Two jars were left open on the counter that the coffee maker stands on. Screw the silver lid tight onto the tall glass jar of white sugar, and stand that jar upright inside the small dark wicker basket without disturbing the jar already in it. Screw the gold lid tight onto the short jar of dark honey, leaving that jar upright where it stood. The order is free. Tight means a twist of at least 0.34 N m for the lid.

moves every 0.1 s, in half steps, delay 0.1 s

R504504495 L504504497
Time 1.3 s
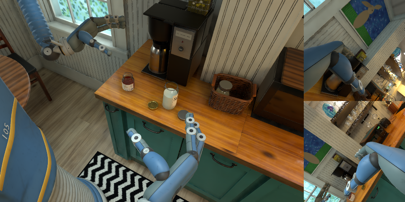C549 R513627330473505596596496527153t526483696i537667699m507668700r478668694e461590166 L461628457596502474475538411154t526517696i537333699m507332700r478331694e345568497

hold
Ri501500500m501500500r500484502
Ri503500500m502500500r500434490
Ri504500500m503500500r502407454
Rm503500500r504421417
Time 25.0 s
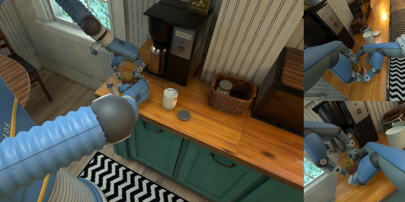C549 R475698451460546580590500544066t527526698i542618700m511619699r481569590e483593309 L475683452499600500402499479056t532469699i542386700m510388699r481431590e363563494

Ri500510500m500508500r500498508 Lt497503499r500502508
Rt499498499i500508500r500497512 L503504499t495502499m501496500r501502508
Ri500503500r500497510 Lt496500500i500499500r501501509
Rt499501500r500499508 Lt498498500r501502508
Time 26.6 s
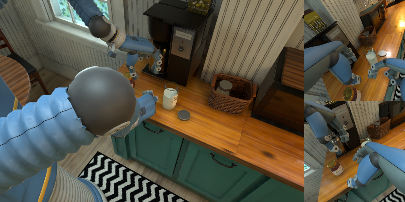C549 R485691411469565570592503539096t527514698i542636700m511636699r481565607e484562296 L500664435515599502412514456076t526476698i542374700m511374700r482435606e387552483

R538494372475506492500e439402519 L595462442495462487500
R554494380485506495500e471434486 L597462443493462492500
R577494397495506497500e498464463 L601460445493462496500
R601492434506506501500e519494456 L601460447492462503500
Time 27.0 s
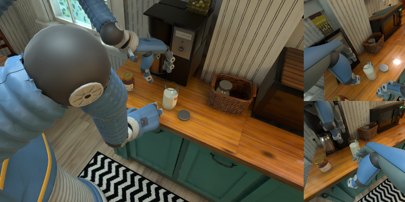C549 R492690390475574563594504533096t527514698i542636700m511636699r481565607e476545296 L516656425520598502426517435076t526476698i542374700m511374700r482435606e406549470

R618492473514504503500 L603462448494462508500
R623492513522504504500 L603462448494464513500
R621494539527504504500e553574446 L604462446495466515500
R611494556529506505500e548584461 L604462446495470515500
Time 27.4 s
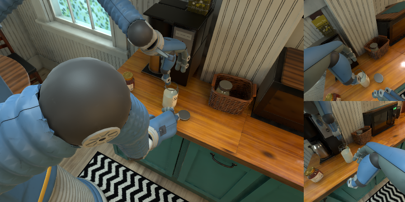C549 R511688386475567569595502532096t527514698i542636700m511636699r481565607e484549284 L533649417513599502442509419076t526476698i542374700m511374700r482435606e424546452

R604494564527506504500e538584476 L600470446497472516500
R595492571523506502500e527580500 L589488454498476513500
R586494571517506502500e516570517 L572508462500482509500
R564494556512506499500 L545524477502488505500
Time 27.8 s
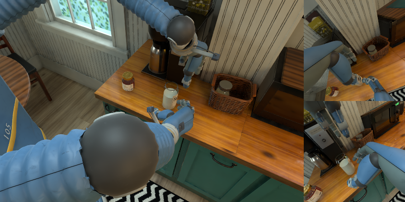C549 R529686398473556578595501531096t527514698i542636700m511636699r481565607e492565275 L549645408501600499457500410076t526476698i542374700m511374700r482435606e439551431

R539494539 L521528488
R517496520
hold
hold
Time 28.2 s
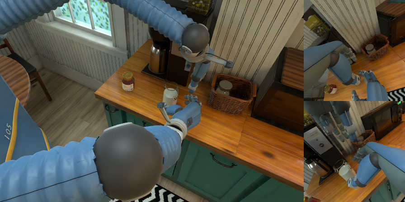C549 R536685404474553581595500530096t527514698i542636700m511636699r481565607e494572276 L553649406498600500460499408076t526476698i542374700m511374700r482435606e446557421

hold
hold
hold
L501502498
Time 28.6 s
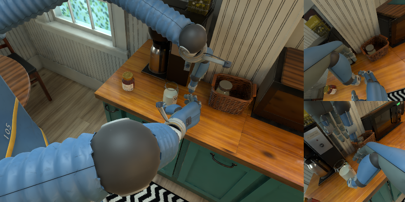C549 R536685405476553581596500529096t527514698i542636700m511636699r481565607e494572278 L553649406499600500460500408076t526476698i542374700m511374700r482435606e445557422

hold
R496500498 L496500498
hold
L497500496
hold
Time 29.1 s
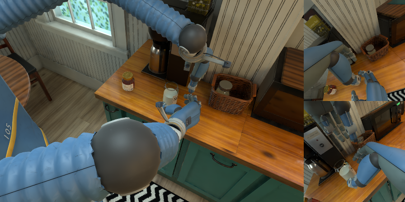C549 R536685405476553581596500529096t527514698i542636700m511636699r481565607e493571278 L553649406500600500460500408076t526476698i542374700m511374700r482435606e445557422

R499500497
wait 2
R496504507
R491510522
R486516538
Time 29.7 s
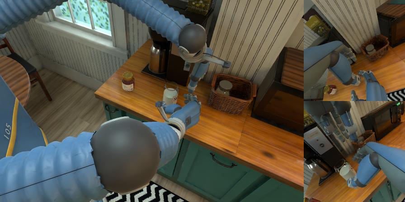C549 R536685406476553581596500529096t527514698i542636700m511636699r481565607e493571278 L553649406499600500460500408076t526476698i542374700m511374700r482435606e445557422

R483522549t500504500i500499500m500499500
R482522551500500500500t500508500i500495500m500495500e486520556
R483520548
R489516537t500505500i500495500m500495500
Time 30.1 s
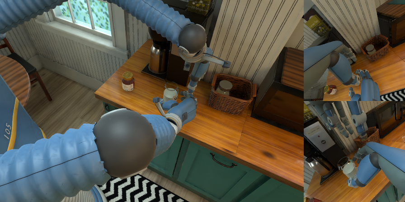C549 R533689414475553581596500530088t527519698i542633700m511633699r481565607e492575285 L553649406500600500460500408076t526476698i542374700m511374700r482435606e445557422

R489514528t500504500i500495500m500495500
R494508517i500495500
Rt500503500i500495500m500496500
Rt500503500i500495500m500496500
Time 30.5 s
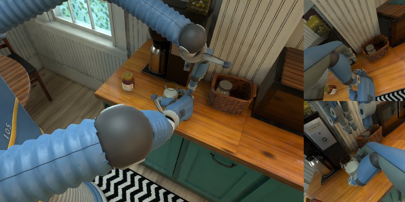C549 R531691419475553581596500529077t527524698i542627700m511628699r481565607e491578290 L553649406499600500460500408076t526476698i542374700m511374700r482435606e445557422

Rt500503500i500495500m500496500
Rt500499500i500495500m500496500
Ri500495500m500496500
Ri500501500m500496500
Rm500496500
